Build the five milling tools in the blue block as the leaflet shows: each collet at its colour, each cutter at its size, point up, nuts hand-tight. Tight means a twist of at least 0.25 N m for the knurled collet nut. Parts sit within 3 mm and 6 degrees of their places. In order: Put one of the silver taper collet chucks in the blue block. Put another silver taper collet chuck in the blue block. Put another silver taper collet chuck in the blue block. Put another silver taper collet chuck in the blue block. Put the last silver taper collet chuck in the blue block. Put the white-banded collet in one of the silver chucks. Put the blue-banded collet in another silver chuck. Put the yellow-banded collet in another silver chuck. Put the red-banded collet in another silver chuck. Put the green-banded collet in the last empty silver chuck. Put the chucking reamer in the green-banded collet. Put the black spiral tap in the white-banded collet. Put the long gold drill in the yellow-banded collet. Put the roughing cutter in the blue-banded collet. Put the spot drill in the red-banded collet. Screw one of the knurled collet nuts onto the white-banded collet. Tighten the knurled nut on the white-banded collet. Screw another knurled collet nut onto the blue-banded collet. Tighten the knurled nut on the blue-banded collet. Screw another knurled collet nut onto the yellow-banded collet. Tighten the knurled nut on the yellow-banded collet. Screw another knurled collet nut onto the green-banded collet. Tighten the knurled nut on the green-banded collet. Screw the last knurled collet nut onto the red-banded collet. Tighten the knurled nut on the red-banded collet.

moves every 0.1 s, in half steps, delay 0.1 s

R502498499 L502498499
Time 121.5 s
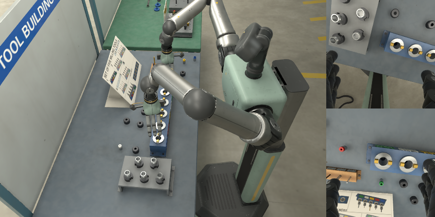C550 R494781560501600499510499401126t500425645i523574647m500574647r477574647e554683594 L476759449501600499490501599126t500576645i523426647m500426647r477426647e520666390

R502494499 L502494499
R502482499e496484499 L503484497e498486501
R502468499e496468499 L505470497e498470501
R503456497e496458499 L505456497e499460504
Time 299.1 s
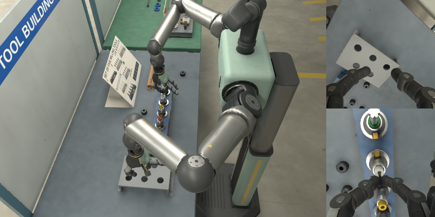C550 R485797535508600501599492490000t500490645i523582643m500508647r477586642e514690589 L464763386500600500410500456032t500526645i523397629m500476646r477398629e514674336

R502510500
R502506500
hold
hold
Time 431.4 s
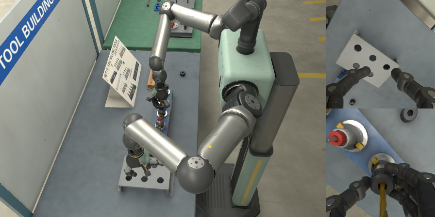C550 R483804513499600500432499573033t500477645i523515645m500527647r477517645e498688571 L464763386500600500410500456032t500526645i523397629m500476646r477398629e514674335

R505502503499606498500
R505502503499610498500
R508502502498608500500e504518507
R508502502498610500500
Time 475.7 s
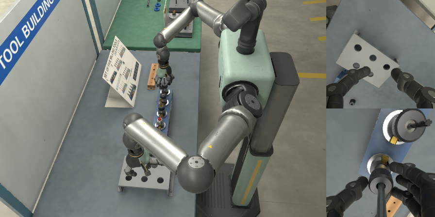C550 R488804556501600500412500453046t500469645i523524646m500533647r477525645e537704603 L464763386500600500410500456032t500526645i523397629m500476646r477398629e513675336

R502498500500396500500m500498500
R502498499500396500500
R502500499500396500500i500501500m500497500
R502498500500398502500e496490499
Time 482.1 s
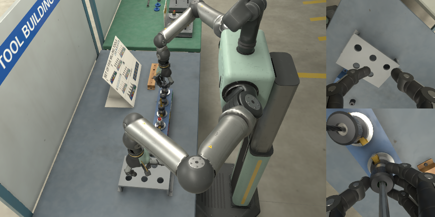C550 R488805557500600500416500554032t500476645i523516645m500526647r477516645e538705603 L464763386500600500410500456032t500526645i523397629m500476646r477398629e513675336

R501498502500496500500t500503499m500497499
R501498502500480500500t500499500i500501500m500501500
R500498500502462500500r500501500
R500498500502438500500i500502500m500501500r500502500e492492498
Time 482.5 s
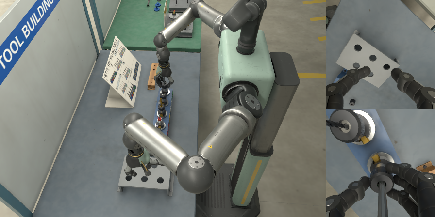C550 R488804557500600500411500546035t500474645i523517645m500527647r477516645e538705603 L464763386500600500410500456032t500526645i523397629m500476646r477398629e513675336

R502498500500418500500t500500499i500502500m500501500
R502498500500404500500t500498500i500504500m500503500r500504500
R504500501500398500500t500494500i500510501m500506500r500510501
R502500500500396500500t500492500i500511501r500512501
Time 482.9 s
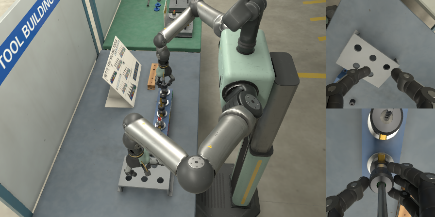C550 R488804557500600500401500485039t500473645i523519645m500529647r477519645e538704603 L464763386500600500410500456032t500526645i523397629m500476646r477398629e513674336

R502500500500396500500t500494500i500509501m500502499r500510501e492492498
R502498499500394500500t500497500m500499499r500506501
R502496499500394500500i500503501
R504498499502396500500
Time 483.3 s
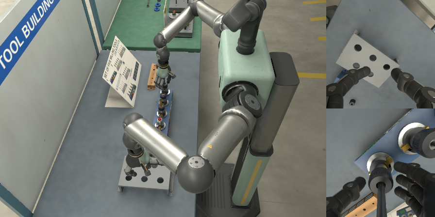C550 R488804557501600500449500414047t500467645i523530646m500532646r477530646e537703603 L464763386500600500410500456032t500526645i523397629m500476646r477398629e514675336

R502500500502398500500r500501500e492492498
R502500500500394500500
R500498500500394500500
R502498499500396500500
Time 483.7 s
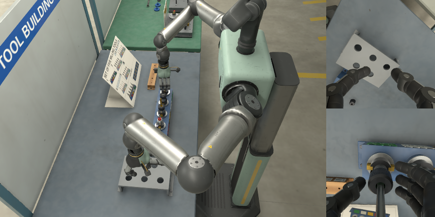C550 R488805557501600500514500401047t500467645i523531647m500532646r477531646e536702603 L464763386500600500410500456032t500526645i523397629m500476646r477398629e514675336

R502498499500394500500e494492499
R502498499500396502500
R502498500500398502500
R502500500502398500500
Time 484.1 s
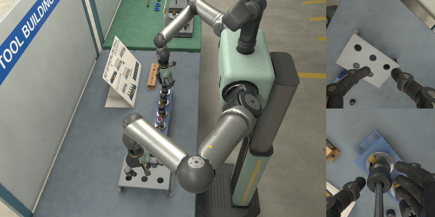C550 R488804557500600500581500441047t500467645i523531647m500532646r477531646e536701603 L464763386500600500410500456032t500526645i523397629m500476646r477398629e513674336

R502500500502396500500e487488495
R502498499500394500500
R500498498500394500500
R502500499500396500500
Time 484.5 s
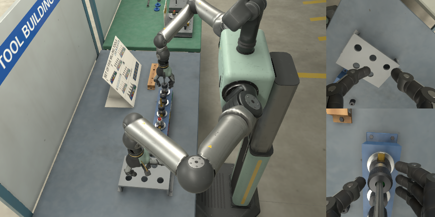C550 R488805557501600500597499524047t500467645i523531647m500532646r477531646e535699602 L464763386500600500410500456032t500526645i523397629m500476646r477398629e513674336

R502498500500396500500
R502498500500396502500
R502498499500398502500e496490499
R502498499500396500500
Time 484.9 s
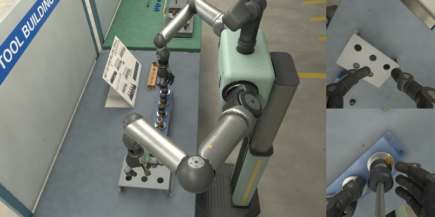C550 R488805557500600500560500580047t500467645i523531647m500532646r477531646e535698602 L464763386500600500410500456032t500526645i523397629m500476646r477398629e513674336

R502498499500396500500
R502500500502394500500
R502498500501400502500
R502498500500418500500e491492496
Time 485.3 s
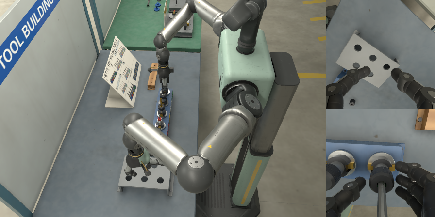C550 R488805557500600500486500599047t500467645i523531647m500532646r477531646e534697602 L464763386500600500410500456032t500526645i523397629m500476646r477398629e513674336

R504498501500442500500
R502498500500468500500
R502498499500488500500
hold
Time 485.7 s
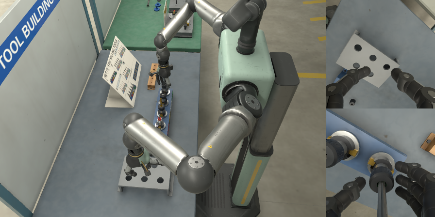C550 R488804557501600500451500587047t500467645i523531647m500532646r477531646e534696602 L464763386500600500410500456032t500526645i523397629m500476646r477398629e514675336

hold
R502500500t500502500i500498500m500499500r500499500
R501500502500502500500t500505500i500495500m500495500r500495500
R501498502500506500500t500508500i500495500m500492500r500492500
R502498500500512500500t500505500i500495500m500490500r500495500
R502498500500532500500t500505500i500495500m500495500r500495500
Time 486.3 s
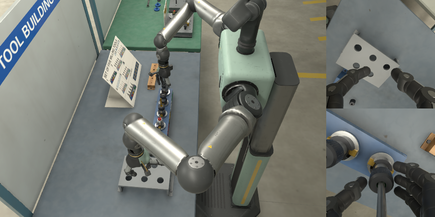C550 R488804557500600500453500588040t500470645i523527647m500528646r477527646e534696602 L464763386500600500410500456032t500526645i523397629m500476646r477398629e514675336

R502500499500556500500t500505500i500495500m500501500r500496500
R502500499500582500500t500503500i500499500m500498500r500499500
R502498500500600500500t500507498i500498499m500495499r500498499e498502500
R503498503500608500500t500511496i500496498m500490497r500496498
